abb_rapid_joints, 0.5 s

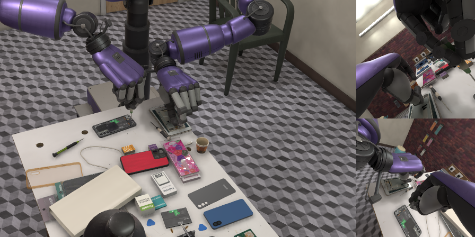R joints 96 71 -100 132 63 -49 38, 621 -313 118, 0 5 -100, 84 54 3, 0, tips 28 73 217, 42 90 220, 10 87 218, -18 75 98, -39 73 89. L joints 78 1 -107 99 -4 -94 105, 764 -168 59, 62 -6 -78, -78 7 -62, 12, tips 29 -54 196, 30 -110 198, 11 -76 130, -17 -70 116, -37 -69 104. Torso joints 399. Camera 1810 -852 1126, -65 42 -64, 48 87 8
T_ROB_R: MoveAbsJ [96.1,70.9,-100.2,131.6,63.2,-48.7,38.1], vmax, fine, tool0;
T_ROB_R: g_MoveTo 0.0;
T_ROB_R: Set_thumb [27.7,73.5,216.7];
T_ROB_R: Set_index [41.8,89.6,219.8];
T_ROB_R: Set_middle [10.4,87.5,217.8];
T_ROB_R: Set_ring [-17.5,75.4,97.5];
T_ROB_R: Set_little [-38.7,72.9,89.2];
T_ROB_L: MoveAbsJ [78.0,1.1,-106.6,99.2,-4.1,-93.8,104.6], vmax, fine, tool0;
T_ROB_L: g_MoveTo 12.2;
T_ROB_L: Set_thumb [29.1,-54.4,195.8];
T_ROB_L: Set_index [30.2,-109.6,197.9];
T_ROB_L: Set_middle [11.0,-76.1,130.0];
T_ROB_L: Set_ring [-17.2,-70.5,115.7];
T_ROB_L: Set_little [-37.1,-68.5,104.0];
Set_torso [398.6];

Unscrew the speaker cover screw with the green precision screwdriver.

T_ROB_R: MoveAbsJ [91.6,63.3,-95.6,138.1,44.9,-74.8,81.1], vmax, fine, tool0;
T_ROB_R: Set_thumb [27.5,81.8,213.9];
T_ROB_R: Set_index [39.8,83.6,217.6];
T_ROB_R: Set_middle [10.5,84.5,216.4];
T_ROB_R: Set_ring [-18.2,75.3,97.5];
T_ROB_R: Set_little [-37.8,72.8,89.4];
T_ROB_L: MoveAbsJ [78.0,1.2,-106.5,99.2,-4.1,-93.8,104.6], vmax, fine, tool0;
T_ROB_L: g_MoveTo 12.1;
T_ROB_L: Set_thumb [29.3,-54.0,195.8];
T_ROB_L: Set_index [30.1,-109.2,197.8];
T_ROB_L: Set_middle [11.0,-76.3,130.3];
T_ROB_L: Set_ring [-17.3,-70.6,115.8];
T_ROB_L: Set_little [-37.3,-68.3,103.2];
